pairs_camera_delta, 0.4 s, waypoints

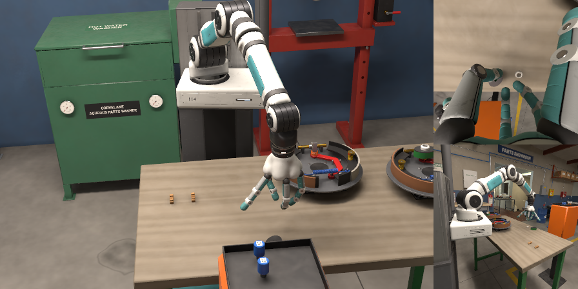R 180 152 1547, 4 87 49, 66 34 -67, 30, tips 0 -23 146, 113 -37 129, 13 19 147, -14 18 146, -111 -36 130. Base. Camera 1006, -4 -88 -48

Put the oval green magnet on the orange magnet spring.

position x=-24 y=+65 z=-35 rotation rx=-1.4 ry=-18.6 rz=-9.9 grip=+1 thumb thumb_x=+0 thumb_y=+0 thumb_z=+0 index index_x=+0 index_y=+0 index_z=-1 middle middle_x=+0 middle_y=+0 middle_z=+0 ring ring_x=+0 ring_y=+1 ring_z=+0 little little_x=-1 little_y=-1 little_z=-1
